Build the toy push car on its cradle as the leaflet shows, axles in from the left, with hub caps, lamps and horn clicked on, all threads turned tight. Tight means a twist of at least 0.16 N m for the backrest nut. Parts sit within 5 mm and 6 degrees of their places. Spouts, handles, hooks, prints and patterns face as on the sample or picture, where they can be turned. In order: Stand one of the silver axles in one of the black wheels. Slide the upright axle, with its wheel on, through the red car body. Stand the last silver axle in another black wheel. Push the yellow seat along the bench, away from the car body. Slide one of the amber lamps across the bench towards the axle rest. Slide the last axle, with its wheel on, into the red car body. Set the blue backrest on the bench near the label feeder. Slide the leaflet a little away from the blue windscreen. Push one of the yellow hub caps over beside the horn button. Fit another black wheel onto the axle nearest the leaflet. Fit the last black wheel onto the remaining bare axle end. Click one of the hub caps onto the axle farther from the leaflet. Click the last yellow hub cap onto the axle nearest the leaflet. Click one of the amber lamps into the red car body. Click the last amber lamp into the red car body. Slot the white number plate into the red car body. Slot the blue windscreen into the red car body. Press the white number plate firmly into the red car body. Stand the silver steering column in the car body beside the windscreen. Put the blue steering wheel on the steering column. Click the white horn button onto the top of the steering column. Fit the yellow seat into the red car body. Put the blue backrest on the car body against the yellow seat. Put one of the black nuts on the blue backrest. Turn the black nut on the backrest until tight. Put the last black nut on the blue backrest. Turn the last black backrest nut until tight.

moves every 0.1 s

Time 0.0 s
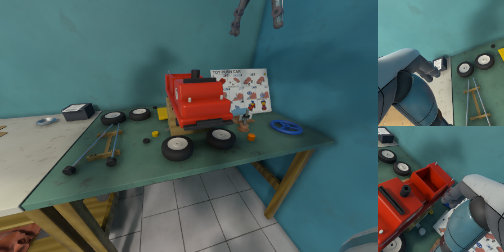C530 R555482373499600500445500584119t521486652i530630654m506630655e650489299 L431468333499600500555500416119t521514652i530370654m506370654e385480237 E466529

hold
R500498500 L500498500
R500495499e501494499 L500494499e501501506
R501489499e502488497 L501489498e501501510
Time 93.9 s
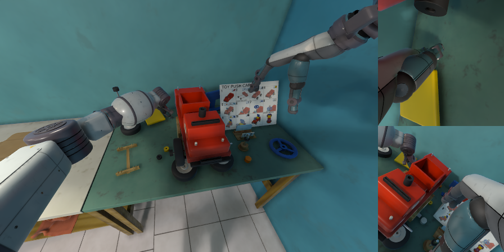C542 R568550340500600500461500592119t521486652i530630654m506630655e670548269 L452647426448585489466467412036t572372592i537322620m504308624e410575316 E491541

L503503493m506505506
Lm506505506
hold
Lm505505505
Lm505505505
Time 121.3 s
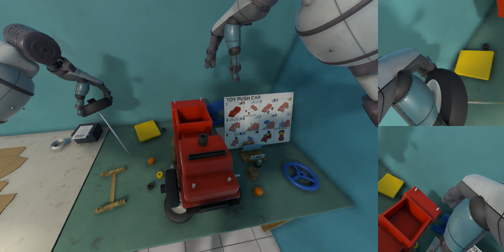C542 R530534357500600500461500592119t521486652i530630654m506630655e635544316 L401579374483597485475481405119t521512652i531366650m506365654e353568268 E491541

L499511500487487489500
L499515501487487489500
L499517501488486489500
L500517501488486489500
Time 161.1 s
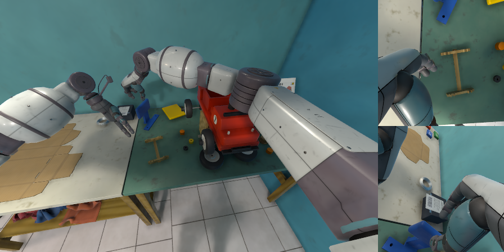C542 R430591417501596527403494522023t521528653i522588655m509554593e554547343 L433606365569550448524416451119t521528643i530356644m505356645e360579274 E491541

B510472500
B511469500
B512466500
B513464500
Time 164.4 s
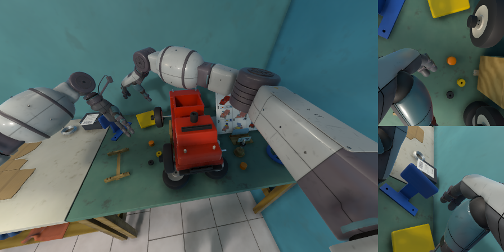C542 R430591417500596527403494522119t521486652i533629654m508625655e554547343 L433606365569550448524416451119t521528643i530356644m505356645e360579274 E491541

hold
R512496504498503502500t500502501i500495501m500496499
R525491508495506503500t500506501i500491501m500490499
R539485512491509505500t500509502i500488501m500489500
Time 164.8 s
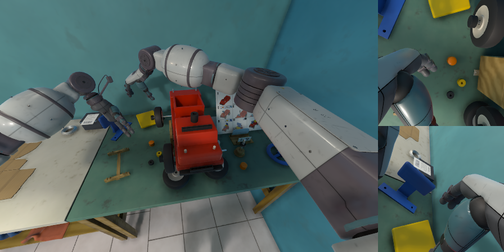C542 R436588418499598522404493528113t521489652i533622655m509623654e558547343 L433606365569550448524416451119t521528643i530356644m505356645e360579274 E491541

R547483514489510507500t500511501i500489500m500490500e536498499
R553482516488512507500t500511501i500489500m500490500e539497498
R554483516488512507500i500490500m500489500e538498497
R553484516488513507500i500489500m500489500e536500496
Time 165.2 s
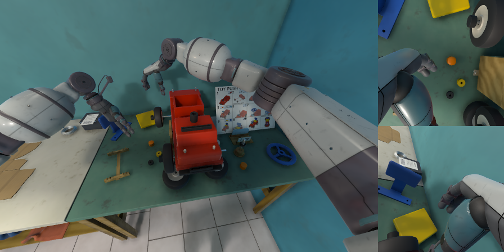C542 R458581424491599506412489545087t521502655i533609655m509610654e573546342 L433606364569550448524416451119t521528643i530356644m505356645e359579274 E491541

R553486516488513507500t500502498i500489500m500489500e534500495
R553487515487513507500t500505499i500489500m500489500e532501494
R553489515487513507500t500508499i500489500m500489500e531500493
R551492514487513507500t500510500i500489500m500489500
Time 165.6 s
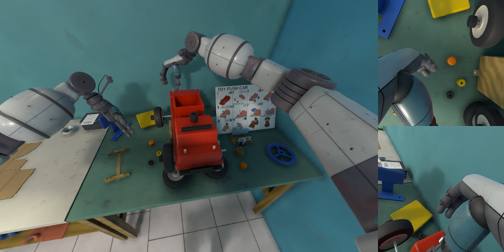C542 R479575430480598491423490563067t521508653i533595655m509597655e587547340 L433606365569550448524416451119t521528643i530356644m505356645e359579274 E491541

R550493514487513507500t500511500i500489500m500489500
R549495514487513506500t500511500i500488500m500488500
R549496514487512506500t500511500i500495500m500490500e521501493
R548497515487512506500t500511500i500495500m500495500e518500493
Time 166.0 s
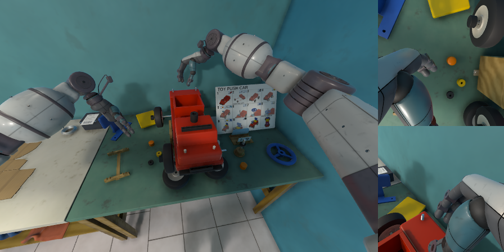C542 R500573435467592478437497578042t521521653i533584655m509583655e598548337 L433606364569550448524416451119t521528643i530356644m505356645e360579274 E491541

R547498515487512507500t500511500m500497500e515500495
R546499516486512507500t500511500
R545501516486512506500t500503499i500497499m500497499
R544502517486512506500t501511497i500493498m500493497
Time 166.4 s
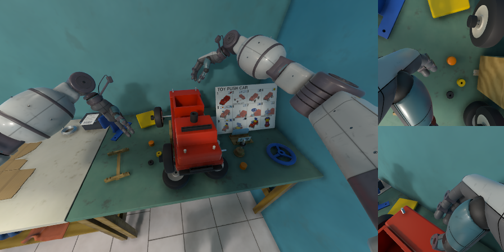C542 R516572440455583468450506586030t521531653i533581655m509581654e602549335 L433606365569550448524416451119t521528643i530356644m505356645e359579274 E491541

R544504516486511506500t500502500i501500500m500501500
R543507513486511506500t500501500i500501500m500501500
R543508511486512505500t500506499i500498500m500499500e503498499
R543511508486512505500t500499501i500502501m500501501
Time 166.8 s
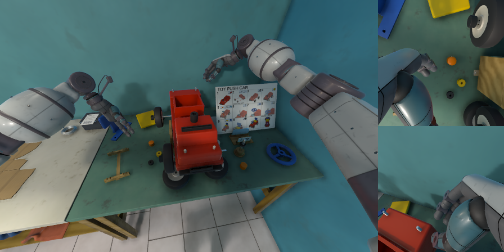C542 R536574446440570460465523591021t522537652i533578654m509579653e603549335 L433606364569550448524416451119t521528643i530356644m505356645e360579273 E491541

R542512505486512505500t500501500i500501500m500500501
R541516501486512504500t499497501i500503500m500503501
R541516499486512503500i500501500
R540517497487512503500
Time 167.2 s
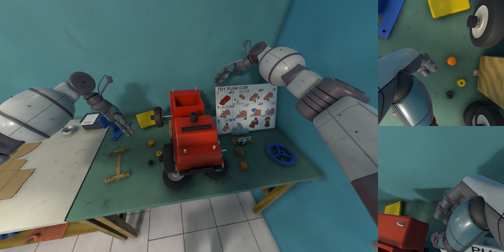C542 R553580446429557458479540589026t521535653i534581654m509581654e607552333 L433606364569550448524416451119t521528643i530356644m505356645e360579274 E491541

R536517496488511503500
R527514495491508502500e514503493
R517509496494505501500
R508504498
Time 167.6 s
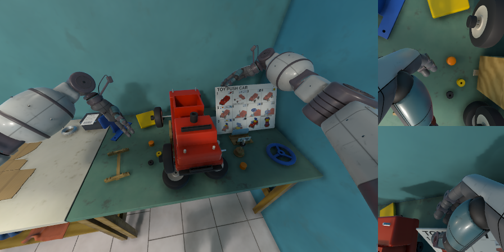C542 R563585445423550460487550586026t521535653i534581655m509581654e612554330 L433606365569550448524416451119t521528643i530356644m505356645e359579274 E491541

R502502500499501500500
hold
hold
R494504497
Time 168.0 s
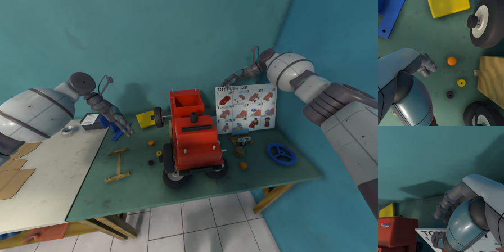C542 R563585445423549460488550586026t521535653i534581655m509581654e613554330 L433607365569550448524416451119t521528643i530356644m505356645e360579274 E491541

R487507494
R484509493
R485508493501500501500
R487508494
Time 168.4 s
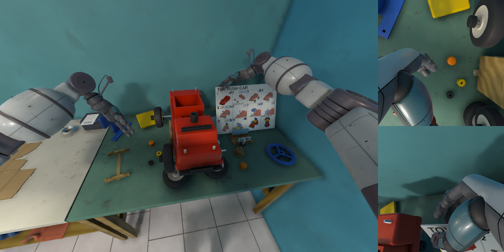C542 R557589442423550460487549586026t521535653i534581655m509581654e616557328 L433607365569550448524416451119t521528643i530356644m505356645e360579274 E491541

R491507495
R495503497
R498501499
hold
hold
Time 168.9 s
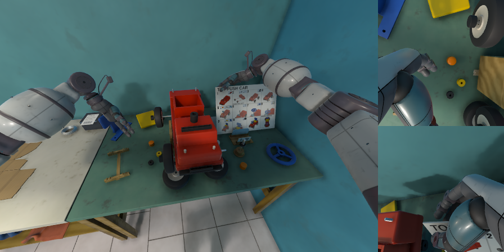C542 R555590441423549460487549586026t521535653i534581655m509581654e618559326 L433607365569550448524416451119t521528643i530356644m505356645e360579274 E491541

Rt500501500i500499500m500498500
Rt500504500i500495500m500495500
hold
Rt500504500i500495500m500495500
Rt500503500i500495500m500495500
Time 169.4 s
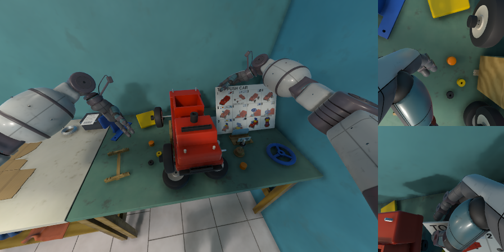C542 R555590441423549460487549586018t521538653i534576655m509576654e618559326 L433607365569550448524416451119t521528643i530356644m505356645e360579274 E491541

Rt500503500i500495500m500495500
Rt500503500i500495500m500495500
Rt500503500i500495500m500495500
Rt500503500i500495500m500495500
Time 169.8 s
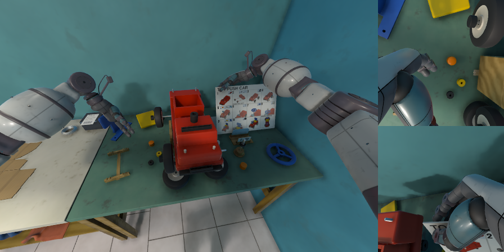C542 R555590441423549460487549586008t521542653i534570655m509570655e618559326 L433607365569550448524416451119t521528643i530356644m505356645e360579274 E491541

Rt500503500i500495500m500495500
Rt500504500i500495500m500496500
Rt500501501m500497500
Rt500506498i499497498m500497498
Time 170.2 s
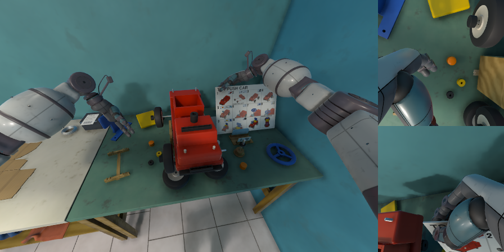C542 R555590441423549460487549586001t522544653i534565655m509566655e618559326 L433607365569550448524416451119t521528643i530356644m505356645e360579274 E491541

Rt502516494i498493496m499493495
Rt503526489i497489494m498489493
Rt503525490i497488495
Rm499489494
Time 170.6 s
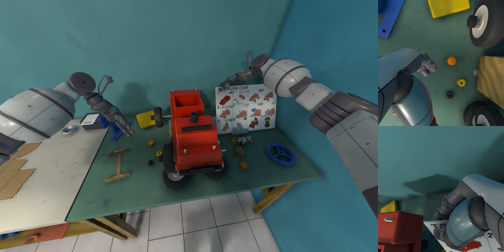C542 R554590441423549460487549586000t521547652i533565654m508565653e618559326 L433607365569550448524416451119t521528643i530356644m505356645e360579274 E491541

Ri497488495
R501500505500503500500
R501500509500506500500
R501500512500508500500
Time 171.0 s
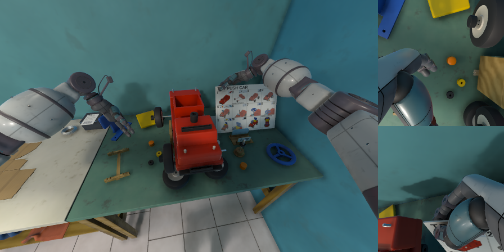C542 R555590444420549465492549587000t521547652i533564654m510565653e618559326 L433607365569550448524416451119t521528643i530356644m505356645e360579274 E491541

R500500513500509500500
R500500514500510500500
R500500514500510500500
R501500513500510500500
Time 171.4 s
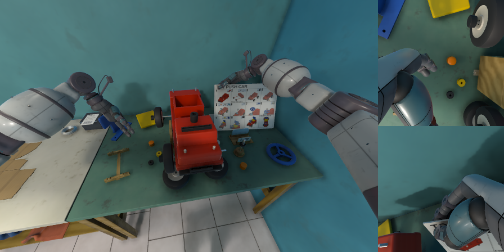C542 R555590450416549476504549587000t521547652i533564654m510565653e618559326 L433607365569550448524416451119t521528643i530356644m505356645e360579274 E491541

R501500513500510500500e504494499
R501500514500510500500e502495500
R501500514500510500500
R500501513500510500500
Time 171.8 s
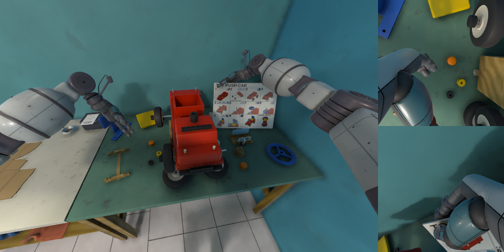C542 R555590456414549487516550585000t521547652i533564654m510565653e618558326 L433606364569550448524416451119t521528643i530356644m505356645e360579274 E491541

R500500513500510500500
R500501511500508500500
R499502509500506500500
R499502505500504500500
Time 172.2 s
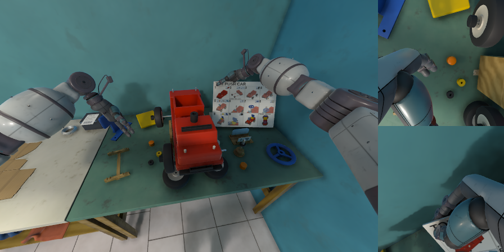C542 R555589461413549495524550584000t521547652i533564654m510565653e618557327 L433606365569550448524416451119t521528643i530356644m505356645e360579274 E491541

hold
R500503501
hold
R500503501500502500500
R500503500500505500500
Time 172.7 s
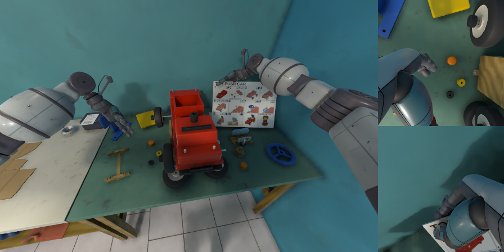C542 R555589461413549496525550583000t521547652i533564654m510565653e618557327 L433606365569550448524416451119t521528643i530356644m505356645e360579274 E491541

R500503499500507500500
R500503499500509501500
R500503499500511501500
R499501498500509501500
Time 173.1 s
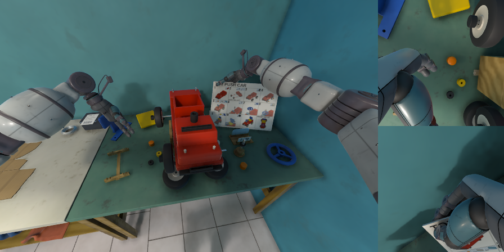C542 R555590461413549506534550580000t521547652i533563654m510566653e623556323 L433606364569550448524416452119t521528643i530356644m505356645e360579273 E491541

R499500498500507500500t504525490i498490496m498487494
hold
hold
R499500500500501501500
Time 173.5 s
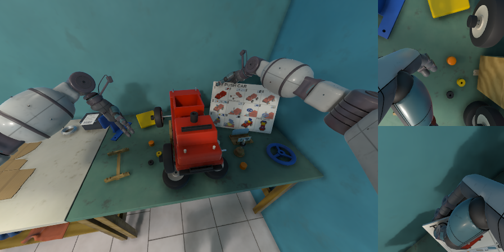C542 R554590460414550511539549578000t521547652i533563654m510566654e625555322 L433606365569550448524416451119t521528643i530356644m505356645e360579274 E491541

hold
hold
R501500501500498500500
R501500502500494500500
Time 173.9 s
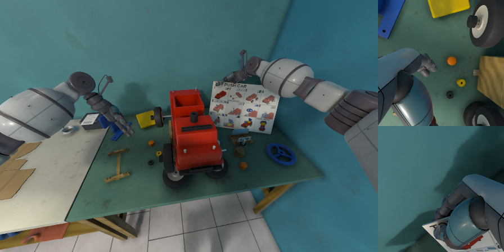C542 R554590460414550510538549578000t521547652i533564654m510566654e625556323 L433606365569550448524416451119t521528643i530356644m505356645e360579274 E491541

R501500503500492501500
R501501502500491501500
R500500502500490500500e485499508
R501500502500490500500
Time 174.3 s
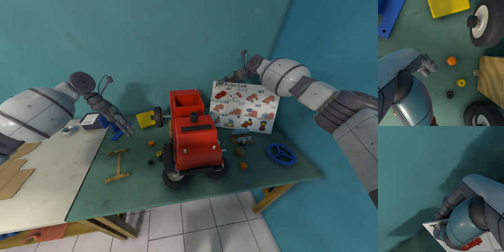C542 R555590461413549499527550583000t522547652i533564654m510565654e619557326 L433606364569550448524416451119t521528643i530356644m505356645e360579274 E491541

R501500502500492500500
R501500502500494500500
hold
hold
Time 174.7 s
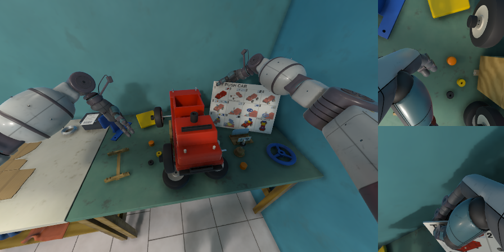C542 R555590461413549491519550585000t522546652i533564654m510564654e614557329 L433606364569550448524416451119t521528643i530356644m505356645e360579274 E491541

R500500500
hold
R500500500500499500500
R500500501500496499500
R500500502500493499500
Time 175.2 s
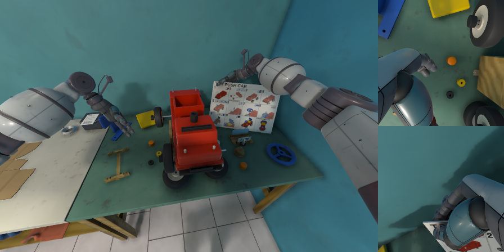C542 R555590461414549489518549585000t522546652i533564654m510564654e613557330 L433606365569550448524416451119t521528643i530356644m505356645e359579274 E491541

R499500502500491500500
R499500502500490500500
R499500502500491499500
R499500502500492499500
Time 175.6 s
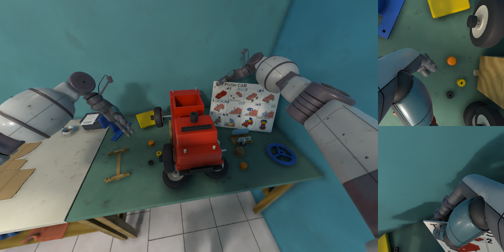C542 R555590462415549479507549587000t522546652i533564654m510563654e600555335 L433606364569550448524416451119t521528643i530356644m505356645e360579274 E491541

R500500501500493499500
R499500499500495499500e449484516
R498500498500497499500
Re484494504
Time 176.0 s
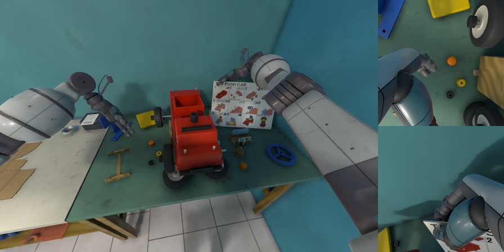C542 R555590462417549473501549587000t522546652i533564654m510563654e584550340 L433607365569550448524416451119t521528643i530356644m505356645e360579274 E491541

Ri498490496e493497502
Re494496502
R501500499
hold
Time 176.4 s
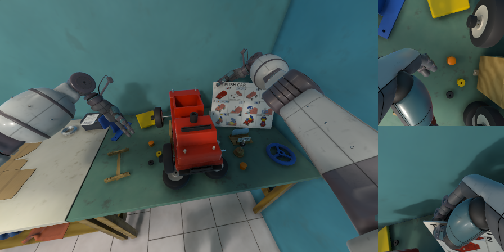C542 R555590462417549473501549587000t522546652i533564654m510563654e582549341 L433607365569550448524416451119t521528643i530356644m505356645e359579274 E491541

R499500499500499500500
hold
Rt502516495i499494498m498493497e504503499
Rt500503499i500499499m500499499
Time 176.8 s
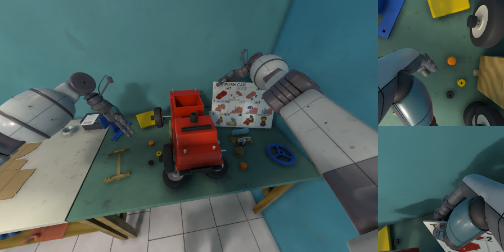C542 R555590462417549473500549587000t522546653i534564654m510564654e583550341 L433607365569550448524416451119t521528643i530356644m505356645e360579274 E491541

Rt500499500i500501500m500501500
hold
Rt500500499i500501500m500501500
Rt500500499i500501500
Rt500497500i500504500m500504500
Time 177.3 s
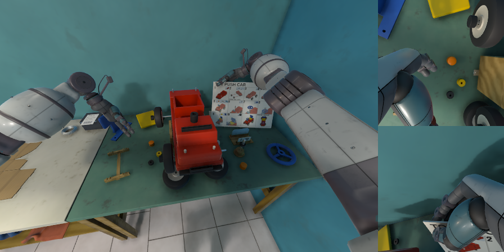C542 R555590462418549472500549587002t522543652i534566654m510566654e584550340 L433607365569550448524416451119t521528643i530356644m505356645e360579274 E491541

Rt500492501i500513501m500511500
Rt499489501i500514500m500514500
Rt499489500i500513500m499514500
Rt500494500
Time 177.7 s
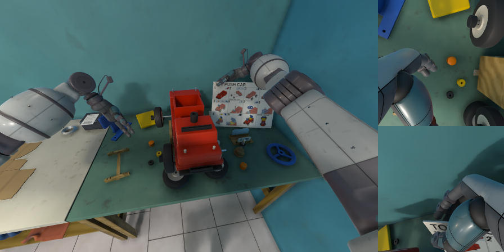C542 R555590462418549472500549587028t521532653i534581654m510581654e584550340 L433607365569550448524416451119t521528643i530356644m505356645e360579274 E491541

Rt500498500
Rt500501500
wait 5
R501500500
R502499500
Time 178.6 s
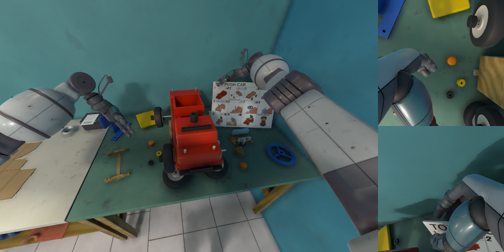C542 R555590461418549472500549587030t521532653i534583654m509583654e583550340 L433607365569550448524416451119t521528643i530356644m505356645e360579274 E491541

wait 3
Ri500502501
Rt500492502i499511503m499493496
Rt500476503i497527503m498479478
Rt500462501i492537500m499473457
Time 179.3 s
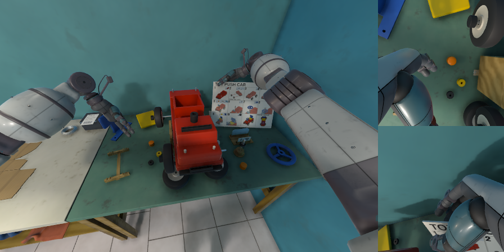C542 R555590461418549472500549587040t521524655i533594657m508574648e583550341 L433607365569550448524416451119t521528643i530356644m505356645e360579274 E491541

Rt501463497i489535495m500481452
Rt500475496i491521495m501492466
Rm501501483
Rm501499493
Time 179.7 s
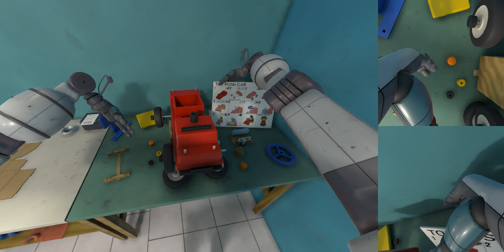C542 R555590461418549472500549587084t521487652i522627654m508556599e583550341 L433607365569550448524416451119t521528643i530356644m505356645e360579274 E491541

Rm500499494
Rm500499493
R500498500t500506501i499497501m500499496e508504497
R499494499501501499500t500510502i499494502m500499499e532516491
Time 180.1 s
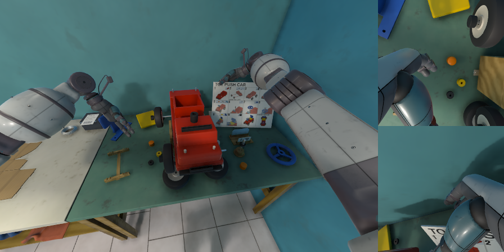C542 R555589461418549472500549587084t521488652i522629653m508555591e584550340 L433607365569550448524416451119t521528643i530356644m505356645e360579274 E491541

R499490497502501499500t500512501i499491502m500499502
R500487494503501500500t500511500i500489501
R499485493504501499500t500510500i500489500
R497481492506501498500t500510500i500491500
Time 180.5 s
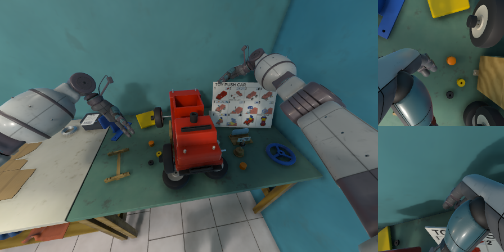C542 R554585460418552475502545589062t521502653i521615655m508554593e600557335 L433607365569550448524416452119t521528643i530356644m505356645e359579274 E491541

R495474488508501498500t500510500i500491500
R495472483509500497500t500511500i500490500
R496478474512498494500t500510500i500490500e546504476
R496491467513495492500t500509500i500491500e547506472
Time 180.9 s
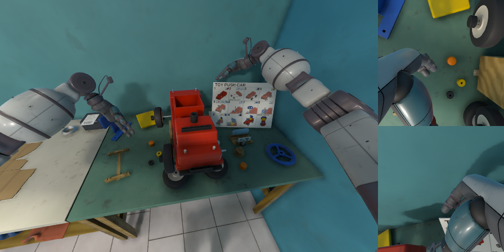C542 R553575453422561483505532594044t521514654i521604655m508554593e618560326 L433607365569550448524416452119t521528643i530356644m505356645e360579274 E491541

R497512463511492490500t500509500i500490500
R496532464509490490500t500508500i501490500
R492541467508489490500t500502499i500495499m500500499
R490545470507489491500t501512498i502486498m500500497
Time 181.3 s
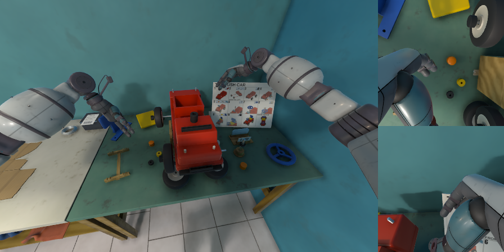C542 R551586438435574485497517598030t521523653i522593655m508554593e632565316 L433607365569550448524416451119t521528643i530356644m505356645e360579274 E491541

R488546473506490491500t500499500i500498500m500501500e512514486
R487547476505491492500t500499500m500500501e509513488
R485547479505492493500t500497501e506514490
R484550481506492494500e504517491
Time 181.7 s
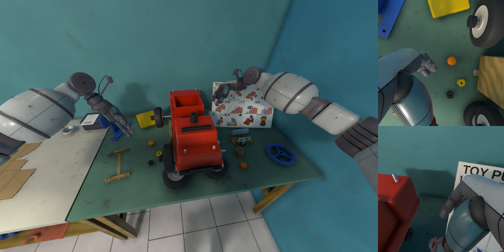C542 R546606428446583484486510598028t521524653i522590655m508554593e636572311 L433607365569550448524416451119t521528643i530356644m505356645e360579274 E491541

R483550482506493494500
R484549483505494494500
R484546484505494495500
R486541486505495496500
